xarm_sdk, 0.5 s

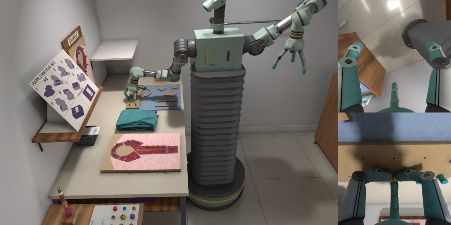R -225 -616 23, 0 -28 -96, 85 -50 14, 11, tips 0 -15 131, 11 7 132, -12 6 132. L 308 332 481, 0 0 -100, 0 -100 0, 142, tips 0 82 147, 71 -41 147, -71 -41 147. Base. Camera 1600 -279 1073, -84 -2 -55, 1 100 -5
right.set_servo_cartesian([-224.9, -616.0, 23.1, 171.6, 13.9, 57.5])
right.set_gripper_position(66)
right.move_thumb(0.0, -14.6, 131.2)
right.move_index(10.7, 6.6, 131.6)
right.move_middle(-11.8, 6.3, 132.5)
left.set_servo_cartesian([307.8, 331.7, 480.7, 179.9, 0.1, 0.0])
left.set_gripper_position(850)
left.move_thumb(0.0, 82.0, 146.6)
left.move_index(71.1, -41.0, 146.5)
left.move_middle(-71.1, -41.0, 146.5)
base.move(0.0, 0.0, 0.0)

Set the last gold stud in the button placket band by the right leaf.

right.set_servo_cartesian([-224.5, -614.9, 37.3, 168.5, 18.6, 56.6])
right.set_gripper_position(0)
right.move_thumb(0.0, -11.2, 129.9)
right.move_index(6.0, 3.9, 128.3)
right.move_middle(-5.6, 3.2, 128.3)
left.set_servo_cartesian([307.3, 330.3, 481.3, 179.9, 0.0, 0.0])
base.move(-0.1, 0.0, 0.0)
